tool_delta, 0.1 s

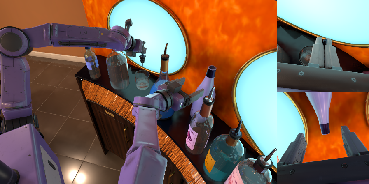R 162 462 489, 78 19 60, -61 2 79, 74. L -6 475 771, 43 65 63, 88 -13 -47, 6. Camera 717, -4 70 72, 100 5 0

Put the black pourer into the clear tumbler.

R500500496499503502500 L467485536518483491494
